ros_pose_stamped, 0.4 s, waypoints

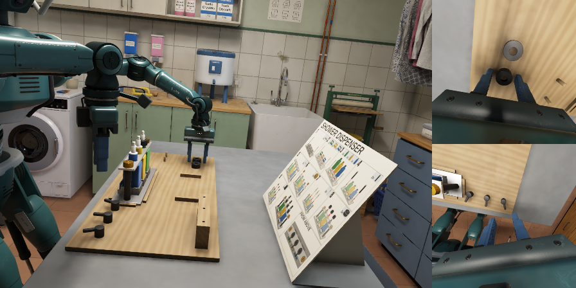R 390 -306 184, 0 -1 -100, 42 -91 1, 35. L 586 257 27, 0 0 -100, -100 -2 0, 47. Base. Camera 590 -981 426, 5 96 -26, 99 -2 10
right_pose: {position: {x: 0.3897, y: -0.3059, z: 0.1836}, orientation: {x: 0.977, y: 0.215, z: 0.000, w: 0.005}}
right_gripper: {position: 0.0346}
left_pose: {position: {x: 0.5856, y: 0.2567, z: 0.0266}, orientation: {x: 0.715, y: -0.700, z: -0.001, w: 0.002}}
left_gripper: {position: 0.0474}
base: {forward: 0.0000, left: 0.0000, turn_left: 0.000}

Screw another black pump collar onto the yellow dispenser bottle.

right_pose: {position: {x: 0.3894, y: -0.3052, z: 0.1840}, orientation: {x: 0.977, y: 0.215, z: 0.000, w: 0.005}}
left_pose: {position: {x: 0.5857, y: 0.2569, z: 0.0269}, orientation: {x: 0.718, y: -0.696, z: -0.001, w: 0.002}}
left_gripper: {position: 0.0000}
base: {forward: 0.0000, left: 0.0001, turn_left: 0.000}
